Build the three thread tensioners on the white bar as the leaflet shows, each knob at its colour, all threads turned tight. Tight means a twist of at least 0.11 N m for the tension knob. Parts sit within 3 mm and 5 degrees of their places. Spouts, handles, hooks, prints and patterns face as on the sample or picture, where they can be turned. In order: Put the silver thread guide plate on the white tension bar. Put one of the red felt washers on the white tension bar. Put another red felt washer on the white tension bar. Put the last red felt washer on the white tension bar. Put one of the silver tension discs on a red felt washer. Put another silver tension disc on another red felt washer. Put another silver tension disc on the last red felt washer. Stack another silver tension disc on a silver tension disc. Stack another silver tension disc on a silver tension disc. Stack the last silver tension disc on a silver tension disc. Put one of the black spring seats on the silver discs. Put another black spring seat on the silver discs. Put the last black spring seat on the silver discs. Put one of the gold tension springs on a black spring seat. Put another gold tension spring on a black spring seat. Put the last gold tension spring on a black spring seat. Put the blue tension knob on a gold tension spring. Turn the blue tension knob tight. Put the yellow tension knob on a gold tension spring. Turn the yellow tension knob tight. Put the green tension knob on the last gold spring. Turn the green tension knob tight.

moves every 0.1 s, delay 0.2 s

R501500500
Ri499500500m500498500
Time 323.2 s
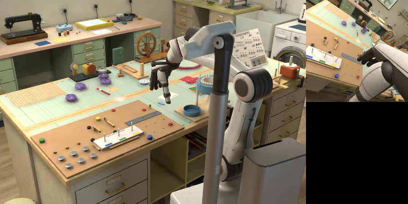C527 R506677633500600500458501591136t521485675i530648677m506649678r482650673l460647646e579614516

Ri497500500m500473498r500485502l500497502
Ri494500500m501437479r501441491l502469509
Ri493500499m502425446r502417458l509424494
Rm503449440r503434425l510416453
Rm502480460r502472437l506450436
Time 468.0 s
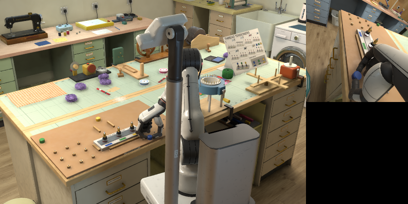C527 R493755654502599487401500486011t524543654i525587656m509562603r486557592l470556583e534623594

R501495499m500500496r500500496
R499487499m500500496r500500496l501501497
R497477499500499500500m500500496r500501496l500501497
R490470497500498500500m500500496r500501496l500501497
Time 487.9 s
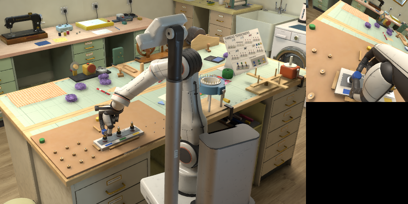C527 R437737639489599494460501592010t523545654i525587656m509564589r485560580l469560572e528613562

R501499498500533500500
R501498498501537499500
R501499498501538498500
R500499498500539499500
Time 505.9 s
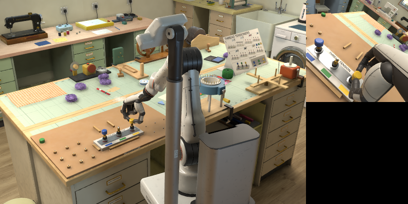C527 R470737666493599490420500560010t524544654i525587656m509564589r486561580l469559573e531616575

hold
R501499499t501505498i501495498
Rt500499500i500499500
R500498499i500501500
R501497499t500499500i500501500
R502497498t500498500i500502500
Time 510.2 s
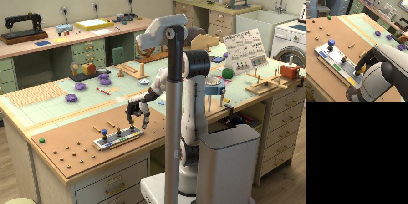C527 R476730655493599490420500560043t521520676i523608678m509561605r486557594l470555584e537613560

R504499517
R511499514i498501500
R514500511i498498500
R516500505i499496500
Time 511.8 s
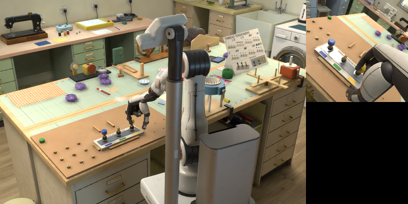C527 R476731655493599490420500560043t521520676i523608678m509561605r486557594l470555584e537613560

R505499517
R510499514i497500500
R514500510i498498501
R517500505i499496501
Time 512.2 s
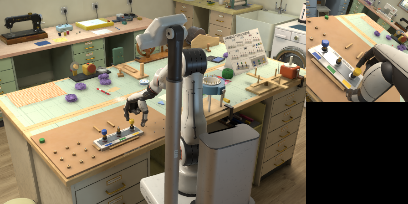C527 R475731661493599490420500559049t521520676i522619678m509561605r486557594l470555584e535614566

R517499498i500494500
R514499491i500494500
R510500486i501493500
R503500482
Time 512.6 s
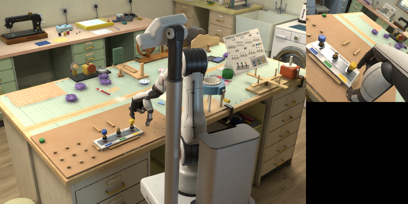C527 R482731663492599490420500560048t521520676i520617678m509561605r486557594l470555584e536614567

R497500482i502496500
R490500484
R485500488i502502500
R483500495i501504500
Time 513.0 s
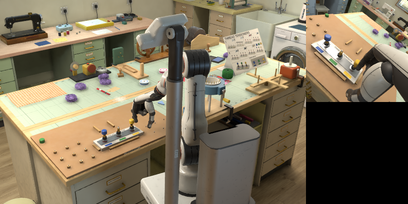C527 R484731657492599491420500561044t521520676i520609678m509561605r486557594l470555584e537613561

R483500502i501506500
R486500509i500508500
R491499515i499509500
R497499518i498508500
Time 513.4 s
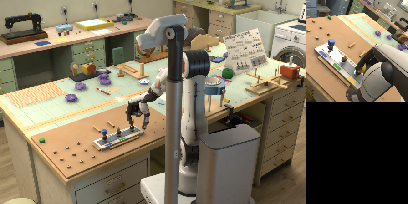C527 R476731654493599490420500560043t521520676i523608678m509561605r486557594l470555584e537613560

R502499519i498506500
R500499515i498501500
R495499509
R494499503i500497500
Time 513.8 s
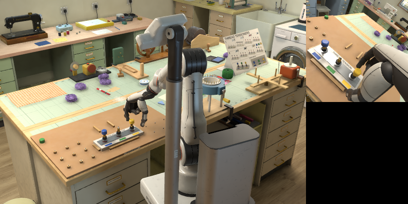C527 R474731662493599490420500559048t521520676i522617678m509561605r486557594l470555584e535614567

Ri500496500
hold
hold
R511499505
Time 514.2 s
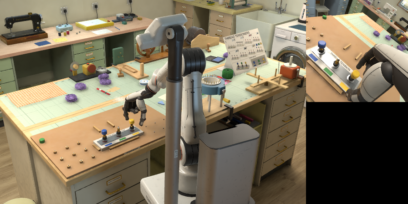C527 R473731663493599490420500560047t521520676i521614678m509561605r486557594l470555584e534614569

R520499509
R524499502
R521500492
R515500485
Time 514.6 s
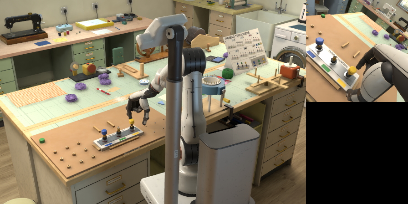C527 R478731666492599490420500560046t521520676i521614678m509561605r486557594l470555584e534614570

R509500483
R503500482
R497500481i502498500
R489500483i503499501
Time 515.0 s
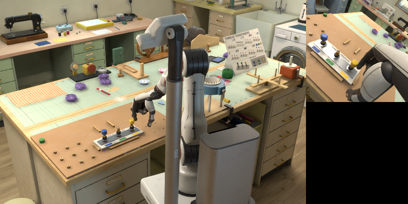C527 R484731660492599491420499560046t521520676i520614678m509561605r486557594l470555584e536613564

R484500488
R483500496i501505501
R483500502i501507500
R485500509i500510500
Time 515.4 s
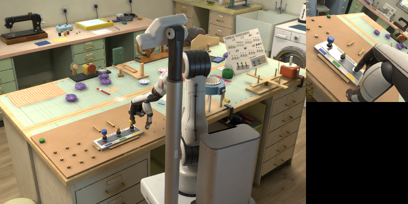C527 R481731654492599490420500560043t521520676i522607678m509561605r486557594l470555584e537613559

R490499515i499509500
R497500518i498507500
R501499519i497504500
R499499514
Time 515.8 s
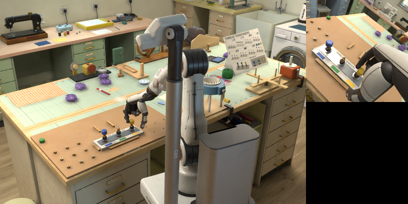C527 R474731657493599490420500560046t521520676i524614678m509561605r486557594l470555584e535613563

R494498509i499498500
Ri500496500
R498499501i500496500
hold
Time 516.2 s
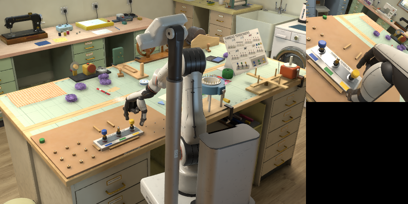C527 R473731663493599489420500560048t521520676i521618678m509561605r486557594l470555584e534614569

hold
R500500499500497500500t500501499i500497496
R500500500500493500500t500505492i500495492
R499502502500489500500t500505492i500495491
R498503502500485500500t500501497i501496491
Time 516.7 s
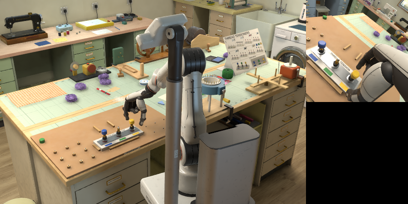C527 R473731663493599490419500558045t521520676i521612677m509561605r486557594l470555584e534614569

R498504501500484500500t500496505i501496491
R499504501500483500500t501500500i501496491
R498504501499483501500t501506489i501496492
R498504502499483501500i501496496
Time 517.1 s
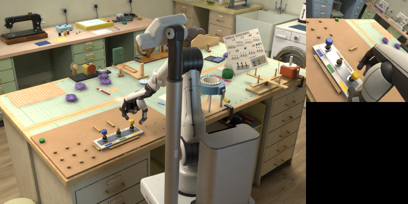C527 R472732664495599489410500543038t521524670i522605666m509561605r486557594l470555584e532616576

R498504502500484500500t500504490i501496498
R498504501500483500500t501504492i501495500
R498504501499483500500i501495500
R498504501499483500500t501503497i501495500
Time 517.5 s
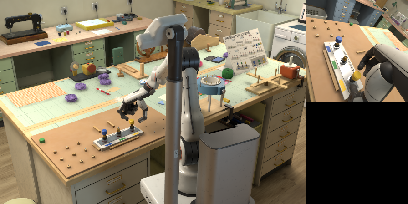C527 R471734665498599488401500516029t522529660i523599657m509561605r486557594l470555584e530619585

R497503501500484500500t500503499i500495500
R497503501500485500500t500503500i500495500
R498503501499488500500t501506500i500495500
R500502500499492500500t501506500i501495500
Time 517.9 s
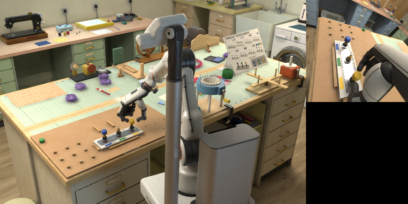C527 R470736665501599488400500493023t523533655i525593656m509561605r486557594l470555584e527623594

R501500499500497500500t501505500i500499500
R501499499500501500500t500503500i500501500
R501499499500502500500t500503500
R501500500500503500500t500504500
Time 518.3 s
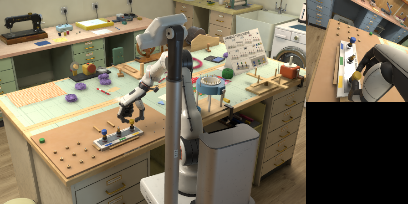C527 R469737666503599488403500477014t524540655i525589657m509561605r486557594l470555584e525626598

R501499500500509500500t500499500i500499500
R502499499500517500500t501504498i501494497m500500499r500500498l500500499
R502499499501527501500t501510496i502489495m500500496r500500496l500500496
R502499499501534501500t502515494i503486493m500500495r500500496l501501496
